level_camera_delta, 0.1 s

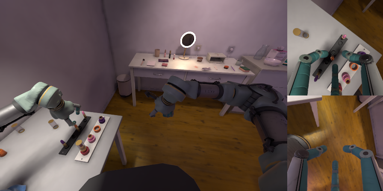R 82 436 393, -12 92 38, 83 -11 54, 49, tips 0 -33 146, 28 16 146, -28 17 146. L -384 468 383, -12 93 34, 55 -23 81, 42, tips 0 29 147, 25 -14 146, -25 -15 147. Base. Camera 586, 0 64 77, 100 0 0

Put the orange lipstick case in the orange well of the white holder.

R500500500500500500501t500500500i501500500m499500500 L444497476509499510501t500500500i500500500m500500500 B500500500
